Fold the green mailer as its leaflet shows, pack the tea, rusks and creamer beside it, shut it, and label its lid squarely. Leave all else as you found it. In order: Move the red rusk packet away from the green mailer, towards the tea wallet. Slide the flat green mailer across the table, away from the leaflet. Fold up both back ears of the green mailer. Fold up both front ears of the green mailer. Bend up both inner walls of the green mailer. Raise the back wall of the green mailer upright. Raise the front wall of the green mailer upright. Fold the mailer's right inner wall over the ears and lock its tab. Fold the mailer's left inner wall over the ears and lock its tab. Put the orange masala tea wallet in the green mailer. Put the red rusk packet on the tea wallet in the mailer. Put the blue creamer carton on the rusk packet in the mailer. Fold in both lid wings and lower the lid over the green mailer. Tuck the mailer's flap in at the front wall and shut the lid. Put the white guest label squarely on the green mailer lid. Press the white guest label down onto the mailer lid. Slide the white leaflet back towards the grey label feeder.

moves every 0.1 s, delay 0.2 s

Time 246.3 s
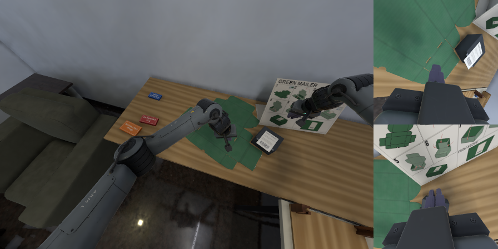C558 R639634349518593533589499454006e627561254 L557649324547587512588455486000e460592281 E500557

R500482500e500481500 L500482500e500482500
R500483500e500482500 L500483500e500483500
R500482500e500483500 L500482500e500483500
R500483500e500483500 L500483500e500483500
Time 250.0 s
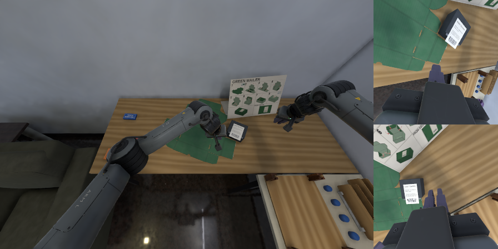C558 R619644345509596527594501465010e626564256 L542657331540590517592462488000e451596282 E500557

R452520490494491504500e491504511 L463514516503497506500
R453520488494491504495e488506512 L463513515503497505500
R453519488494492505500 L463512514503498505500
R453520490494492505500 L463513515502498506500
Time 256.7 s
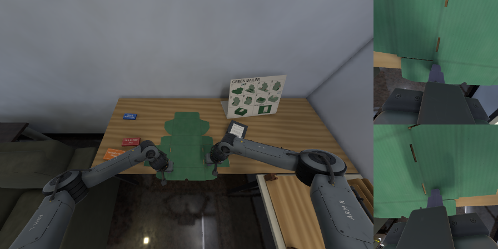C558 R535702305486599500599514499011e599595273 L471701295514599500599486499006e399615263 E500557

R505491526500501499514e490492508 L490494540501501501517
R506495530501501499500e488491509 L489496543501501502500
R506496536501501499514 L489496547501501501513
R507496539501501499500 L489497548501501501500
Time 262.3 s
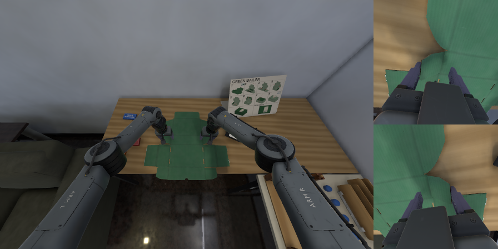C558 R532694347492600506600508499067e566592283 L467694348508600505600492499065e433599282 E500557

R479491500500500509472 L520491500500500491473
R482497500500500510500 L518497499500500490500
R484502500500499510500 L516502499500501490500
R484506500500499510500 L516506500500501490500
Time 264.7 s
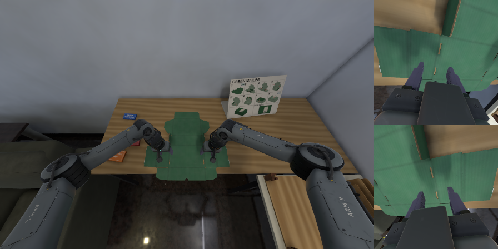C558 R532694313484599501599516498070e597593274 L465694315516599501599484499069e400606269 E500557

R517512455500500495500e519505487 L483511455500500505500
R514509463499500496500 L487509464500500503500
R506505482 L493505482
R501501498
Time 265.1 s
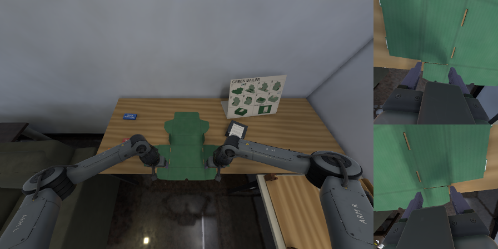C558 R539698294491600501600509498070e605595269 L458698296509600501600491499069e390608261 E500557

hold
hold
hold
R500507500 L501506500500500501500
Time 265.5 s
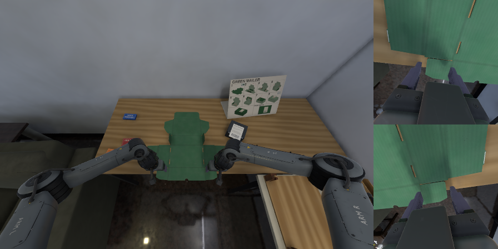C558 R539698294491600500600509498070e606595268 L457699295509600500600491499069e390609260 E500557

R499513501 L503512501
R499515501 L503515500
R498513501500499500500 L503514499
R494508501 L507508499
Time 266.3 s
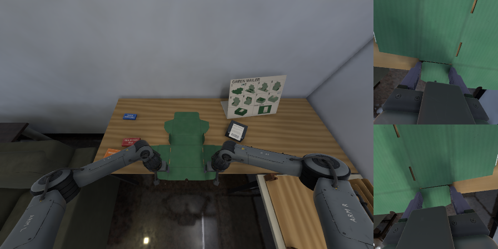C558 R537705294493600500600507499072e601599269 L460705295507600500600493499071e395612262 E500557

L505501499
R495498500 L505498499
R495494500 L506495499
R493487500 L507488500
R491482500 L509482500
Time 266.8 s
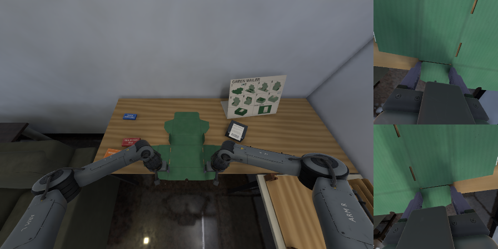C558 R537704294493600500600507499072e602598270 L461704295507600500600493500071e395612262 E500557

R488478501e499489505 L512478500
R485478501e497489506 L514478500e502490509
R488486501 L512486500e502492507
R492496500
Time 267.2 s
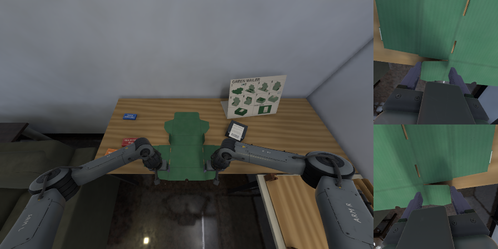C558 R535696294494600500600506499072e601594272 L462696295507600500600493500071e395608264 E500557

hold
hold
R503503500 L497503499
R511507500 L489507499
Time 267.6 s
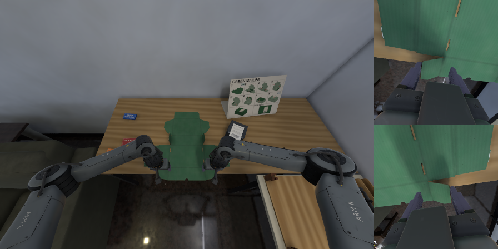C558 R534694294494600500600506499072e601594272 L464694295507600500600493500071e395608265 E500557

R514520500 L486520500
R511530500 L488530500
R500522499 L499522500
R490507499 L509507500
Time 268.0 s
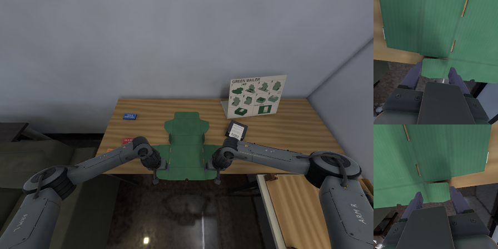C558 R538700294492600500600508499070e604597269 L460700295509600500600491500069e392610261 E500557

R490494501 L511494502
R493486501 L508486500
R490481500e497490506 L511481500
R487480500501500501482 L513480500500501499482
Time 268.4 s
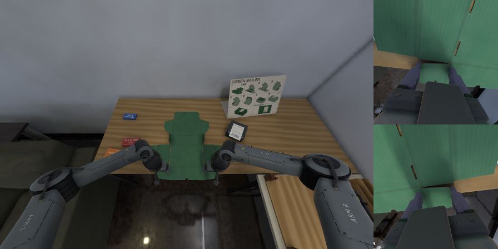C558 R536702294492600500600508499071e602598270 L461702295508600500600492500070e394611262 E500557

R484481500 L516481500e507488512
R482483500500500501463 L518483499500500499464e508485515
R481486501499500504500 L519486500500500496500e504491508
R480490500500500508460 L520490499500500492465e498498500
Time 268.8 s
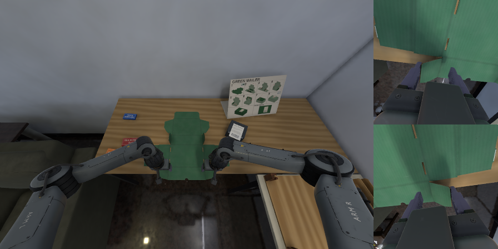C558 R531694294492600501600508499071e599594273 L467694295509600500600491499067e397606267 E500557

R482495500500500510473 L518496499500500490500
R483500499500500510486 L516500499500500490493
R483505500500500510500 L516504500500500490500
R483509500500500509500 L517508500500500491500
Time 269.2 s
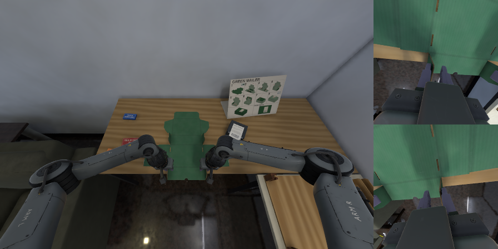C558 R523690294480598500598520499024e601595271 L475691295520598500598480499024e395607266 E500557

R484513500500500507500 L517513500500500493500
R485515500500500506500 L516516500500500494500
R488517500 L512517500500500496500
R491518500 L509518500
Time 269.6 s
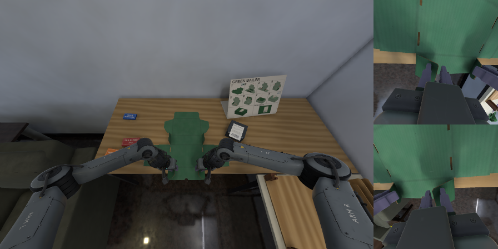C558 R515695294469595500595531499024e600601269 L483695295532595500595468499024e396611263 E500557

R494514499500500501500e493506501 L506514500
R498507500500500501507 L503507500500500500506
R505493500 L497493500
R511481500501500499500 L490482500500500500507
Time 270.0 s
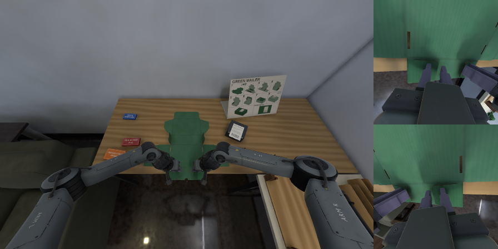C558 R512701294466594500594534499024e598603270 L486701295534594500594466499024e399614263 E500557

R518477501500500495500 L482477500500500504500
R521479504500500492506 L478479503500500508512
R521485517500500492500 L478484517500500508500
R521491530500500494515e496485509 L479491531500500506516e505483513
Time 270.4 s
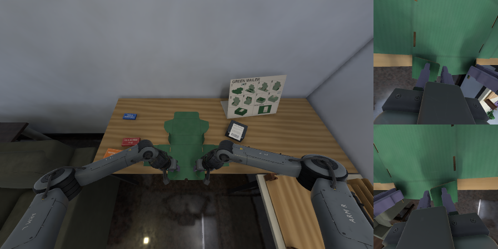C558 R517694294471596500596529499037e602598270 L480694295530595500595470499036e395609264 E500557

R525495537500500496500e497486507 L475495538500500505500
R532498536500500497516e501490503 L469497537500500504516
R541500527500500496500e507491499 L460500527500500504500
R548502519500500495504e511490497 L452503520500500505504
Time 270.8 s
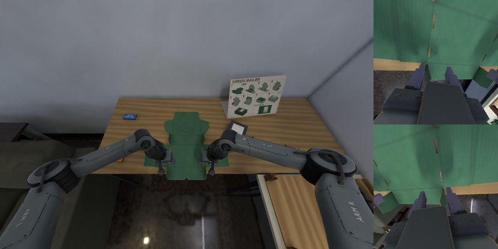C558 R528690308479598501598521499059e601592272 L470690308521598500598479499059e396603268 E500557

R550507516500500494500 L450507516500500506500
R549511515500500494500 L452510515500500506500
R544517513500500495500 L456517513500500505500
R538521510500500496500 L462521511500500504500
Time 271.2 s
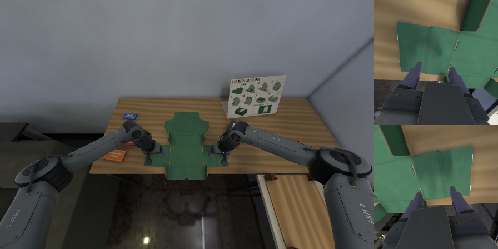C558 R549692317486599500599514499070e606589270 L449692317514599500599486499070e392599267 E500557

R523514505500500497500 L477515505500500503500
R507504502 L493505502
hold
hold
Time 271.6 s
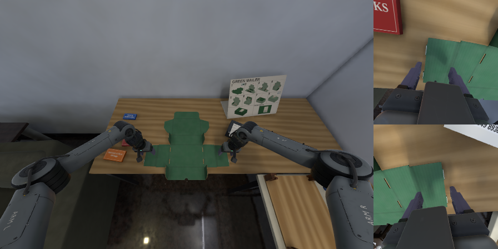C558 R563698320492600500600508499070e606591269 L435699321509600500600491499070e391600266 E500557

hold
hold
R498506500 L501506500
R497513499 L501512500
R496515498 L501515498
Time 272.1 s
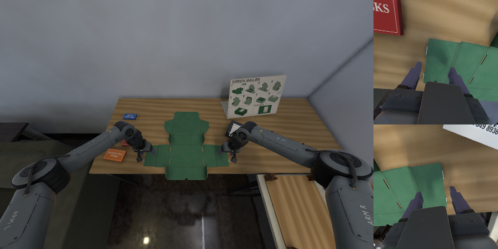C558 R563699320492600500600508499070e606592270 L436699321509600500600491499070e392601266 E500557

R496514499 L502514498
R493508500 L507508500
R490502500 L511502501
R491502500 L511502500
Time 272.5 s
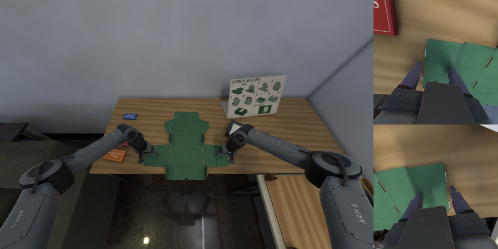C558 R561705320492600500600508499070e603595270 L436705321508600500600492499070e394603267 E500557

hold
hold
R495500499 L505501499
R495498499e501496501 L506498499
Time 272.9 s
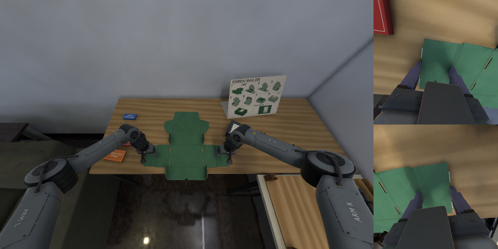C558 R559705320494600500600506499071e602595271 L438705321507600500600493500071e395604267 E500557

R495494500 L506494500
R493486501 L507487501
R491480501 L509480501
R487476501 L513476500e496489503
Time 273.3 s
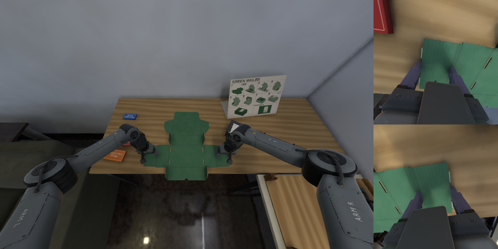C558 R559703320493600500600507499071e603593271 L438703321507600500600493500071e394603267 E500557

R483476501 L516476500
R481478500 L519478500
R481483500 L519483500
R486491500 L514491500
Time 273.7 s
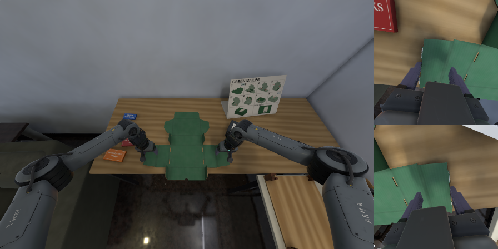C558 R556693320494600500600506499071e604589272 L442693321507600500600493500071e393598269 E500557

hold
hold
hold
R508507500 L492507500
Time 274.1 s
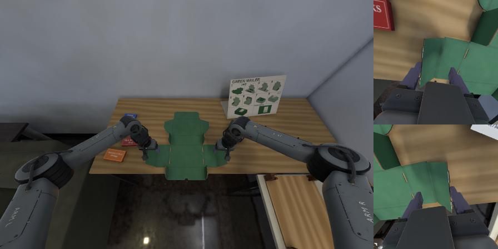C558 R552689320494600500600506499071e603588273 L445689321507600500600493500071e394598270 E500557

R519516500 L481516500
R522530499 L478530499
R518538499e498515496 L482538500
R505528499 L495528500
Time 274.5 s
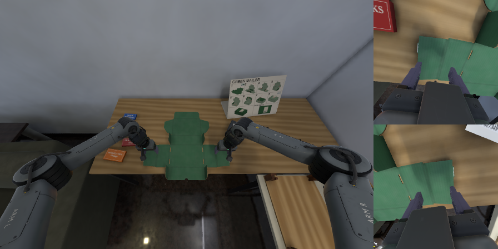C558 R558694320492600500600508499070e605591270 L440695321508600500600492499070e392600267 E500557

R493509501 L507510500
R490494502 L510494501
R493485501 L508484501
R491480500 L510480500
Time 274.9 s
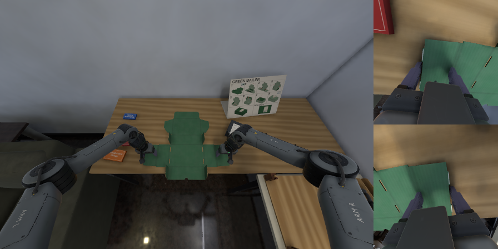C558 R559704320492600500600508499070e603594271 L439704321508600500600492499070e394603267 E500557

R489478500501500501500 L511479500501500498500
R488481500504500506500 L512481500504501494500
R487484500507499512500 L512484500507501489500e477495486
R487487499508499515500 L513487499508501485500
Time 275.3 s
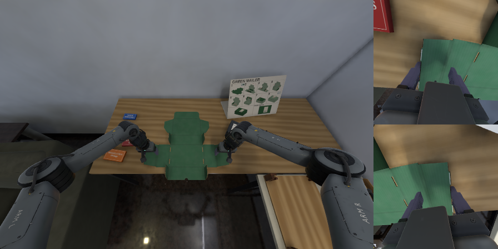C558 R555695320491600502600509499070e606590270 L442696321510599501599490499070e391601266 E500557

R486490499507499517497 L514489499507501483496
R486492500506498518500e520503481 L514492500506502482500
R486494500506497517493e516501484 L514494500505503482493
R489492500505498515500e513503486 L512492500505502485500
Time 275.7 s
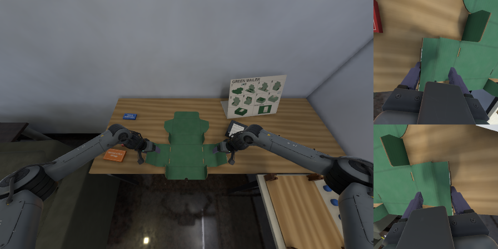C558 R550690320468594512595532503070e617591261 L448690321532594512595468495070e381600257 E500557

R492489499504498512489 L508489500505502489495
R492485500505498507500 L508485499504502492500
R491482500505499504493 L509482499504501496493
R487480499505500501500 L512480499505500499500
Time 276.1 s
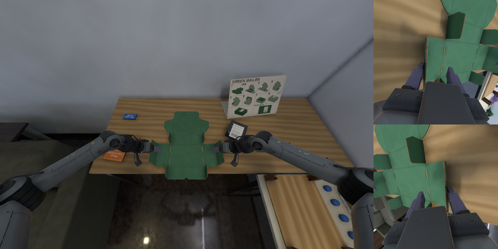C558 R545686320450585518587549509059e622591255 L452685321550585517586451489059e376601252 E500557

R483480497505501498491 L517480497506499502492
R479482496506502496500 L522483495506499504500
R475485495507502495494 L526485495507499505494
R470489495506502494500 L530489494506498506500
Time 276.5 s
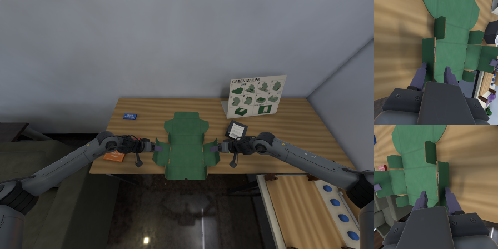C558 R539677319451583525587548513044e623589255 L459677320550583524587452485044e375600251 E500557

R468493495505502493507e481500520 L531494494505497507506e515503516
R471497495504502493500 L528497495504498506500
R480500496502502495522 L520499496502498504521
R497501495499500500500 L503501496499500500500
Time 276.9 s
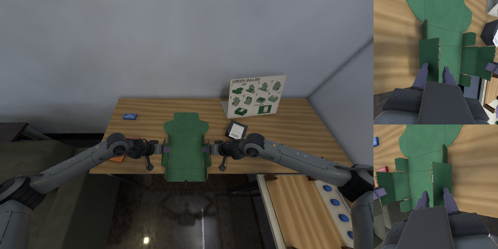C558 R526672317460585534592538514038e616590262 L472673317541585533591462484038e381601257 E500557

R515501496496498505512 L485501496496502495515
R532504496492497509500 L468504497492503492500
R542507497489497510500 L458507497489503490500
R541507497487498508500 L459507498487502492500
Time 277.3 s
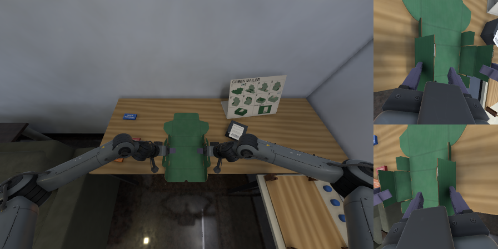C558 R527673315458585531591540513070e621590258 L470673315544585530590459485070e377600253 E500557

R534502498487498506500e509492492 L466502499487501495500
R521481500492499503500e507484497 L479480501492501497500
R508462501498500500503 L491462501498501500504
R494473499501498497500 L500473503501507504500
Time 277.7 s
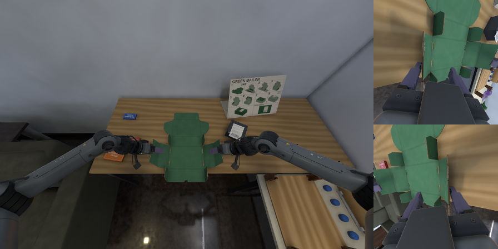C558 R544674314448584514585552507070e627585252 L454674315553584513585448491070e372596249 E500557

R485494498502496494500 L505495506503513506506
R480503498503496493500 L508505508504515507500e516496522
R480504498503496493500 L507505508504515508508
R481505497503496493500 L506505507503516508500
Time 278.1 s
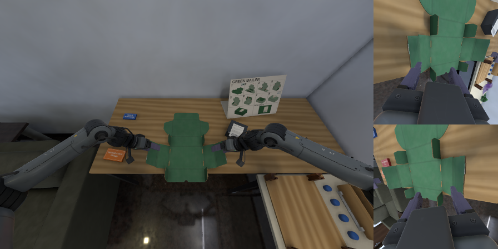C558 R540665313452587514588547511073e624583256 L454665317549587508586453478070e375592255 E500557

R481505497503496493503 L506506507503516507509
R481505497503496492500 L506506507504515507500
R480504498503495493500 L506506507504515508500
R481504498503495493500 L506505508504515508500
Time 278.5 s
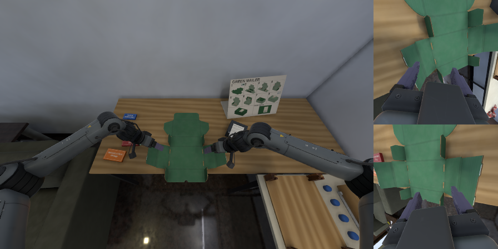C558 R532667312461591515591536519076e617584263 L457668320541591502582465455079e383591264 E500557

R482504498503496493500e478497518 L506505509503515507504
R481504497503496493500 L506505508503516507500
R481505498503496493503 L506505508504516508500
R481505498503496493500 L506506508504515508500
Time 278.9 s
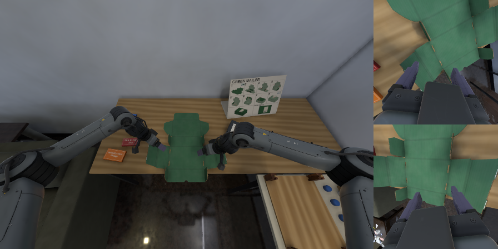C558 R523669311470594517593525527076e607583271 L459670323530595499572476435083e392589272 E500557

R482505498503496493504 L506505508504515507504
R483506498503496494500 L506505508504515507500
R483508498503496495500 L506505509504515508500
R484510498502497495500 L506505509503515508500
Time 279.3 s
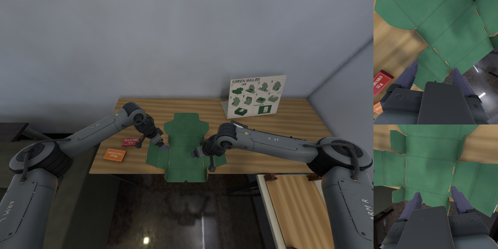C558 R515671310479596520593514534080e596584277 L462672327519598499556488418087e402587277 E500557

R486511498502498495500 L506505509503515507504
R486513499502498496500 L506505509504516507500e521493509
R487515499502498497500 L506505508504516507500e521492509
R488516499501498497500 L506504509504515507500
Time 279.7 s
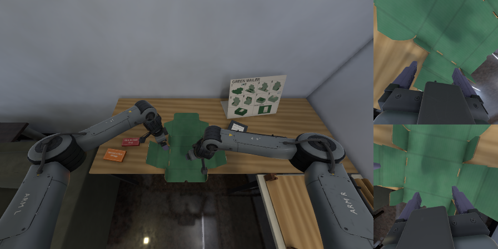C558 R508676310485596522592505538080e586586281 L465675331507600501536498407091e412584282 E500557

R489517499501498497500 L506505510504515507500
R489519499e483508502 L506507511504514507500
R490520499 L506510513503513507500
R492522500 L504518518502510505500
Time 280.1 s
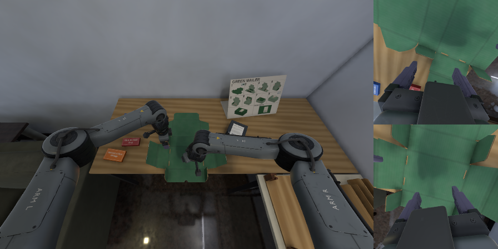C558 R503683309489597523591500541080e578590282 L467677335497600506512507401091e421583285 E500557

R493521500501500499500 L503523522502506503500
R495513500 L501516514
hold
hold
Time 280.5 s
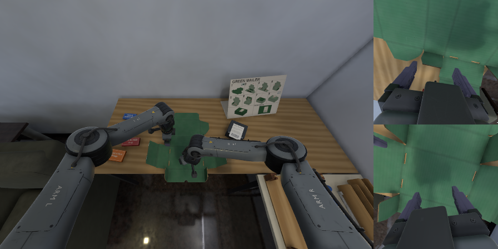C558 R499692309490597524591499541080e573595282 L469685343491599510499510401091e432586285 E500557

hold
L500500500
hold
R500506501 L500505501
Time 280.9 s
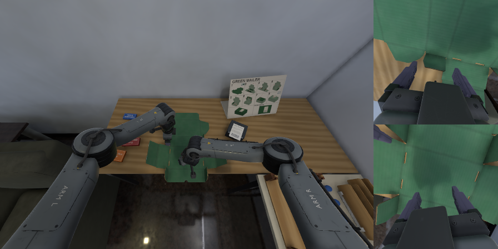C558 R499693309490596524591499541080e573595282 L469685344491599511499510401091e432586285 E500557

R500516502 L500514501
R500522502 L500519501
R500522502500499500500e495508497 L500521501
R500519502500499501500e495506498 L500520502
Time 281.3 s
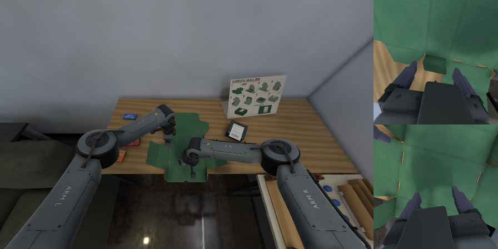C558 R499699310490597524591499541080e571598281 L469690344491599510499510401091e435589285 E500557

R501517502 L499520502
R500512501 L500516498
L500507491
L499501491
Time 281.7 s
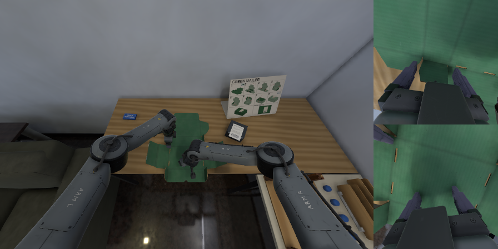C558 R499704311489597524591500542080e570600280 L469699344492599510499510401091e439595283 E500557

hold
hold
hold
R500510500501500500500 L499494495498500499500
